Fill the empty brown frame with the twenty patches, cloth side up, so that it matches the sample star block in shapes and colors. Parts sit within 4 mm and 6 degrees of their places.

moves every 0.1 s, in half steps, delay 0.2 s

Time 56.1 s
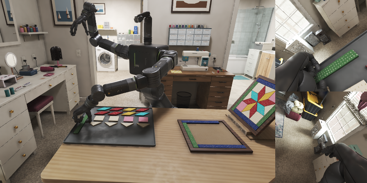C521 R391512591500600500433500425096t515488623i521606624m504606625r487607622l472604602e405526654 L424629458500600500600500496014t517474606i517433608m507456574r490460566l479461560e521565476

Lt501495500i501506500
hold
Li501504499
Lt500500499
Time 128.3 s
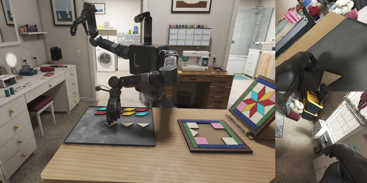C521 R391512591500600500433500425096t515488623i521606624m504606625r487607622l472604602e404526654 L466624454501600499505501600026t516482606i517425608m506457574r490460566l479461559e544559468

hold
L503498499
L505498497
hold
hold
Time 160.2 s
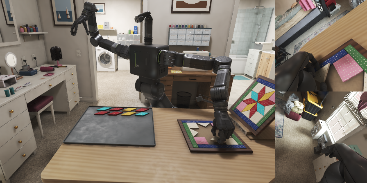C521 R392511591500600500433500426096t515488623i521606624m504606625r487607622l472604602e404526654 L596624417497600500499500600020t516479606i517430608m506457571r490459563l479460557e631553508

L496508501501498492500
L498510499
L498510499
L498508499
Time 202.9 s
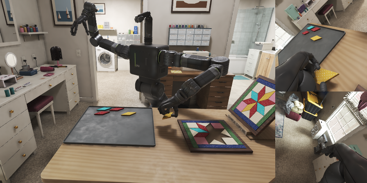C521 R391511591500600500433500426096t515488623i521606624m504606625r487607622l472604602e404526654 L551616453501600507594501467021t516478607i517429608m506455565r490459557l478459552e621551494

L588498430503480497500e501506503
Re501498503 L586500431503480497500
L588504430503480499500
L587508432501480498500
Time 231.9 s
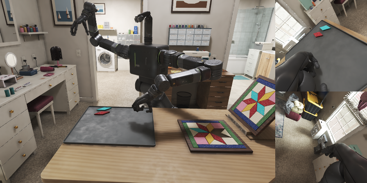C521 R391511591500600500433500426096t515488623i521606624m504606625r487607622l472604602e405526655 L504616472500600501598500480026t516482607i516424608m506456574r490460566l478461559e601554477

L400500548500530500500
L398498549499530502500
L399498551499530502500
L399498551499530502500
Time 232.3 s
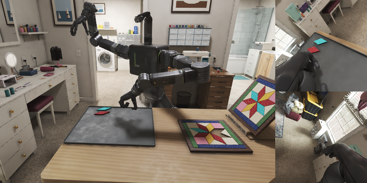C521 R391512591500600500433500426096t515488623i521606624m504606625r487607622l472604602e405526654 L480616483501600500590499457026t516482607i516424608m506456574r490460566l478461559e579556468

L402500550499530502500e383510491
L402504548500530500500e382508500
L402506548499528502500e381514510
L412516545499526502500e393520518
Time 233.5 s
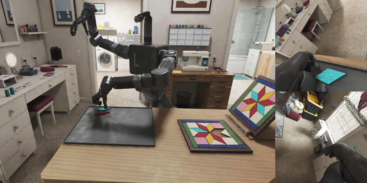C521 R391512591500600500433500425096t515488623i521606624m504606625r487607622l472604602e405526654 L443624501500600500569500427026t516482607i516424608m506456574r490460566l478461559e533564471

hold
L510506508
L519512513502502501500
L518518510
L507516504
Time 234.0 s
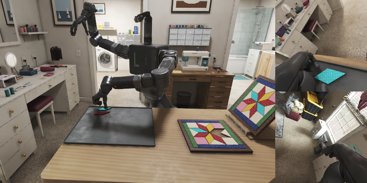C521 R391512591500600500433500426096t515488623i521606624m504606625r487607622l472604602e405526654 L444625502501600500568500427026t516482607i516424608m506456574r490460566l478461559e535565471

L502514501
L502510501
L502506501
hold
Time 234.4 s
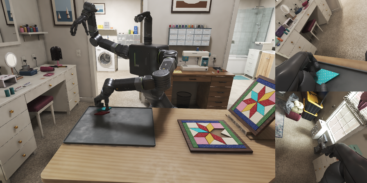C521 R391512591500600500433500425096t515488623i521606624m504606625r487607622l472604602e405526654 L445629503500600500568500427026t516482607i516424608m506456574r490460566l478461559e535567471

hold
Lt500497500i500503500
Lt500495500i500505500
Li500505500
Li501505500
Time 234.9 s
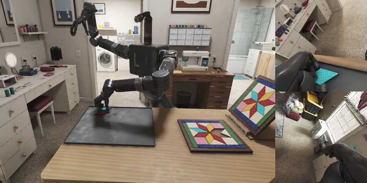C521 R391512591500600500433500426096t515488623i521606624m504606625r487607622l472604602e405526654 L446629503500600500568500427023t517480607i516427608m506456574r490460566l478461559e535567472

Lt500501499i501502499
Lt500498499i501504498m500500497r500500498l501499498
Li500503498r500500497
L503494499t500495499i500504499m500500497l501500497
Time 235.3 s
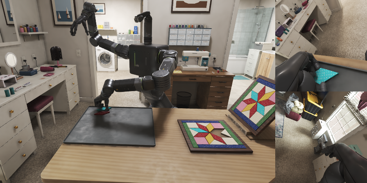C521 R391512591500600500433500426096t515488623i521606624m504606625r487607622l472604602e405526654 L445629503500600500568500427022t517480606i517429608m506456574r490460565l479461559e535567472

L503486499m500500497r500500497l500500498
L502476501m500500497r500500497l500500498
L504470499m500500497l500500498e502478494
L510462495499496502500m500500497r500500497l500500498
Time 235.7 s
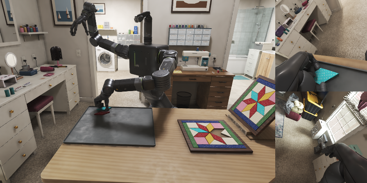C521 R391512591500600500433500426096t515488623i521606624m504606625r487607622l472604602e405526654 L445627503500600500568500427021t516478607i517429608m506456569r491460561l479460556e535566471

L520458485500490500500
L536458472500482500500m500500497r499499498l500499498
L552466458500476500500
L568476446502468501500
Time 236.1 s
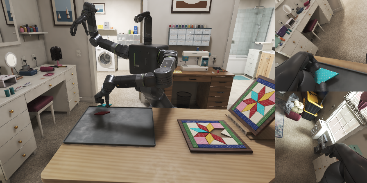C521 R391512591500600500433500426096t515488623i521606624m504606625r487607622l472604602e405526654 L448620501500600500571500430021t516478607i517429608m506456566r491460559l479460554e540561469

L575484443503464499500t501496499m500499499r500498499l500499499e595478487
L581490440503462499500e599478492
L582494441501460498500e603482500
L586500442501460498500e601490508
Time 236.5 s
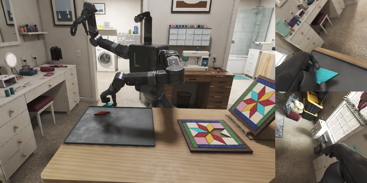C521 R391512591500600500433500425096t515488623i521606624m504606625r487607622l472604602e405526654 L461616490500600501585500448021t517478607i517429608m506456564r490458558l478459552e559557466

L586498444500462500500e601486514
L588500444502462501500
L588498444503462499500
L589500447503462499500
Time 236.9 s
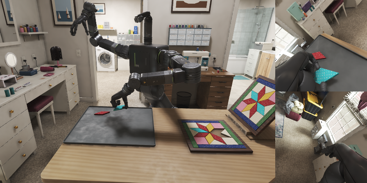C521 R391512591500600500433500426096t515488623i521606624m504606625r487607622l472604602e405526654 L479616478500600501597501474021t517478607i517429608m506455564r490458557l478458552e581554469

L591500448501462498500
L590500449501462498500
L590498449500462500500
L594500451502460501500
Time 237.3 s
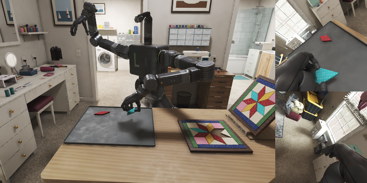C521 R391512591500600500433500425096t515488623i521606624m504606625r487607622l472604602e405526654 L497616467500600503600500501021t517478607i517429608m506455564r490458557l478458552e599553476

L595500455503462499500
L595500455501462498500
L595498455500462500500
L596500458500460500500
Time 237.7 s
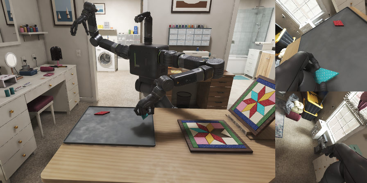C521 R391511591500600500433500425096t515488623i521606624m504606625r487607622l472604602e405526654 L516616457499600504596500529021t517478607i517429608m506455564r490458557l478458552e614551487

L595500459502462501500
L597500460502462501500e549494556
L598500463501462498500
L598498465501460498500
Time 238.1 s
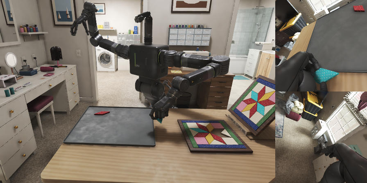C521 R391511591500600500433500425096t515488623i521606624m504606625r487607622l472604602e405526654 L536616449497600504584501554021t517478607i517429608m506455564r490458557l478458552e625549498

L597500468500460500500
L597500468500462500500
L600500470502462501500
L597498473502462501500e520498542
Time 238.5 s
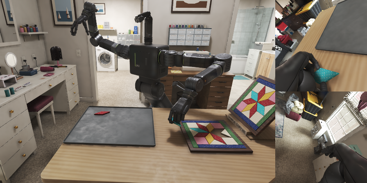C521 R391511591500600500433500425096t515488623i521606624m504606625r487607622l472604602e405526654 L557616442496600503565500576021t517478607i517429608m506455564r490458557l478458552e632547509

L597498475500462500500e518502542
L597498475500462500500e517500539
L598500477500460500500e512496533
L597504479500460500500e511496531
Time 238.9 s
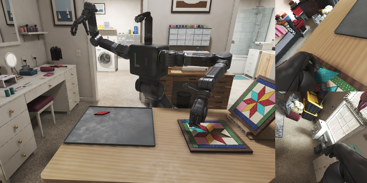C521 R391511591500600500433500426096t515488623i521606624m504606625r487607622l472604602e405526654 L577616436494600503543500590021t517478607i517429608m506455564r490458557l478458552e636547518

L596510483500462500500e508498526
L587516484500466500500e506500519
L573524488501470498500
L551532491501478498500
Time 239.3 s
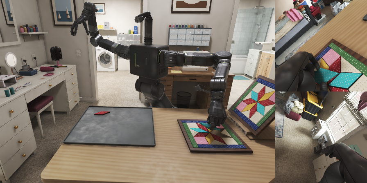C521 R392511591500600500433500425096t515488623i521606624m504606625r487607622l472604602e405526654 L600618432493600501513500599021t517478607i517429608m506455564r490458557l478458552e638546523

L532532493500486500500
L514520496
hold
hold
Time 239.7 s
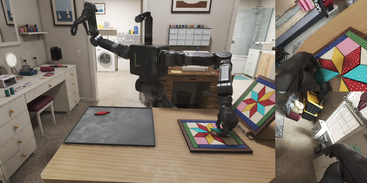C521 R392511591500600500433500426096t515488623i521606624m504606625r487607622l472604602e405526654 L608624431492600501502500600021t517478607i517429608m506455564r490458557l478458552e637547523

L497498501
hold
hold
L496500499
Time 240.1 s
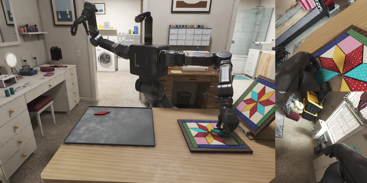C521 R392511591500600500433500425096t515488623i521606624m504606625r487607622l472604602e405526654 L608624431493600500502500600021t517478607i517429608m506455564r490458557l478458552e637547523

L494500498
hold
hold
hold
L497500503501500492500
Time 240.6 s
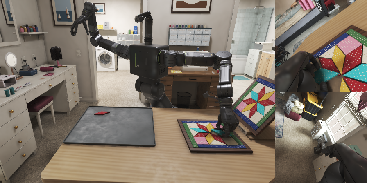C521 R391511591500600500433500426096t515488623i521606624m504606625r487607622l472604602e405526654 L608625431493600500502500600021t517478607i517429608m506455564r490458557l478458552e637547523

L499502504500500487500
L497506503499502489500
L497510501
L498512499
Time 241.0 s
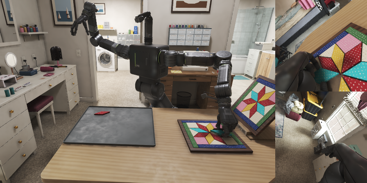C521 R391511591500600500433500426096t515488623i521606624m504606625r487607622l472604602e405526654 L608625431499600500502500600021t517478607i517429608m506455564r490458557l478458552e637547522

L499508497
L499504497500498500500
L501502498500496500500
hold
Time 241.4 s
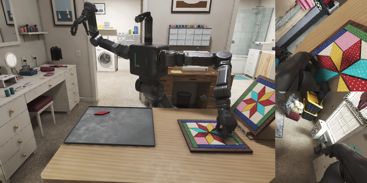C521 R392511591500600500433500425096t515488623i521606624m504606625r487607622l472604602e405526654 L608627431499600500502500600021t517478607i517429608m506455564r490458557l478458552e637547521

L502500501500498500500t500497499i501503500
Lt500499500i500501500
Lt500501500i500499500
Lt500502500
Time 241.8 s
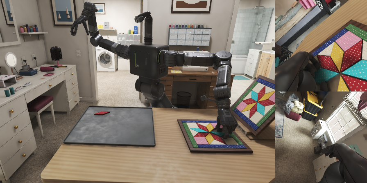C521 R391511591500600500433500426096t515488623i521606624m504606625r487607622l472604602e405526654 L608627431499600500501500600021t517478607i517429608m506455564r490458557l478458552e637547521

Lt500502500i500498500
Lt500502500
Lt500501500
Li499498501
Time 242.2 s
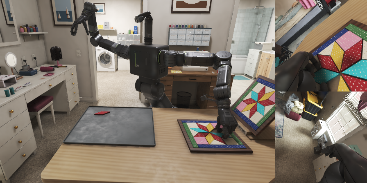C521 R391511591500600500433500426096t515488623i521606624m504606625r487607622l472604602e405526654 L608627431499600500501500600025t517481607i517428607m506455564r490458557l478458552e637547522

hold
Li499497501
hold
L499498497
L499492497
L496482499t499501500i499497500
L487468500i500499500m500501503r500500502l500501502
L474458502m500501506r500501504l500500503
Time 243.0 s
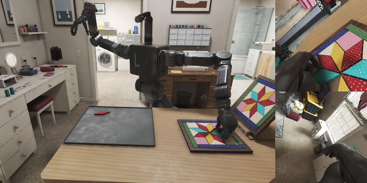C521 R391511591500600500433500426096t515488623i521606624m504606625r487607622l472604602e405526654 L608627431499600500501500600026t517481607i516425608m506455564r490458557l478458552e637547522

L450456505m500500506r500501503l500502505e500504500
L427462506m500500506l500500503e497508491
L405474507m500500504r500500502l500500502e492510474
L394484510m500501503l500500502
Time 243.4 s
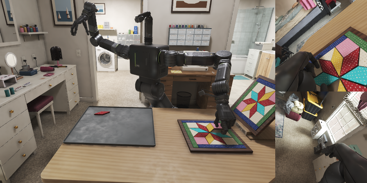C521 R392511591500600500433500425096t515488623i521606624m504606625r487607622l472604602e405526654 L602619432499600500501500600027t516482607i516424608m506456570r490459561l478460556e637547522

L389490512m500500502r500500502
L389498517r500500502
L386498520r500500502l501500501
L388498520501502498500r500500502
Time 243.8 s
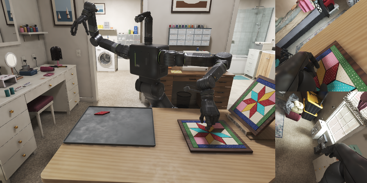C521 R391511591500600500433500425096t515488623i521606624m504606625r487607622l472604602e405526654 L578616435499600500501500600027t516482607i516424608m506456574r490459563l478460558e634548513

L388500522l501501501
L389500523r500501501
L388500527r500501501
L390500527
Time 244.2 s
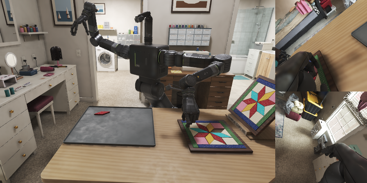C521 R391511591500600500433500426096t515488623i521606624m504606625r487607622l472604602e405526654 L555616439500600500501500600027t516482607i516424608m506456574r490459565l479461559e625549498

L390500529
L390498534
L390498536500502500500e409502430
L393500537e405500437
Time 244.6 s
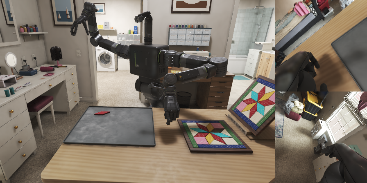C521 R391511591500600500433500426096t515488623i521606624m504606625r487607622l472604602e405526654 L535616445500600500501500600027t516482607i516424608m506456574r490460566l479461560e610552483

L393498537
L394500541
L393500543
L395500544e382506468
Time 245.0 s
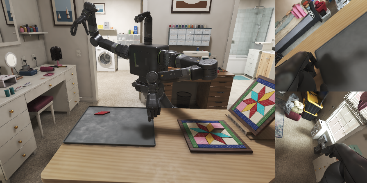C521 R391511591500600500433500425096t515488623i521606624m504606625r487607622l472604602e405526654 L513616453500600500502500600027t516482607i516424608m506456574r490460566l479461560e588553471

L397500546500502500500e383504477
L400498548e384506488
L404498551e385510496
L401498552e383508504
